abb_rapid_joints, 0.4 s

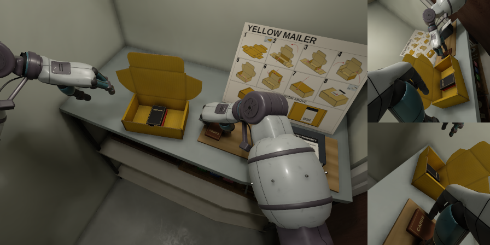R joints 37 28 -19 88 56 -70 -59, 751 -227 888, 30 -9 -95, 35 94 2, 33, tips 19 18 153, 22 89 154, 9 54 87. L joints 39 27 -16 103 58 -76 -50, 723 158 1032, 38 -4 -92, -30 94 -16, 38, tips 21 -18 153, 21 -98 155, 8 -54 93. Torso joints 558. Base. Camera 337 -177 1463, 58 9 -81, 14 -99 -1
T_ROB_R: MoveAbsJ [37.5,27.9,-19.2,87.9,55.8,-70.4,-59.5], vmax, fine, tool0;
T_ROB_R: g_MoveTo 33.1;
T_ROB_R: Set_thumb [19.3,17.8,152.9];
T_ROB_R: Set_index [22.1,88.9,154.2];
T_ROB_R: Set_middle [8.9,53.8,86.8];
T_ROB_L: MoveAbsJ [39.4,26.7,-16.0,102.7,58.5,-76.5,-50.1], vmax, fine, tool0;
T_ROB_L: g_MoveTo 37.8;
T_ROB_L: Set_thumb [21.3,-18.0,153.4];
T_ROB_L: Set_index [21.5,-98.0,155.1];
T_ROB_L: Set_middle [8.4,-54.4,93.1];
Set_torso [557.7];
Set_base [0.0,0.0,0.0];

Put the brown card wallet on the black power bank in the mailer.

T_ROB_R: MoveAbsJ [37.9,28.1,-18.9,88.5,56.4,-71.0,-59.0], vmax, fine, tool0;
T_ROB_R: g_MoveTo 17.2;
T_ROB_R: Set_thumb [22.3,36.9,150.6];
T_ROB_R: Set_index [23.5,74.8,151.5];
T_ROB_R: Set_middle [8.9,53.7,80.9];
T_ROB_L: MoveAbsJ [39.5,26.7,-16.0,102.7,58.5,-76.5,-50.1], vmax, fine, tool0;
T_ROB_L: g_MoveTo 38.1;
T_ROB_L: Set_thumb [21.4,-17.7,153.4];
T_ROB_L: Set_index [21.4,-98.2,155.1];
T_ROB_L: Set_middle [8.4,-54.4,93.0];
Set_base [-0.1,0.1,0.0];
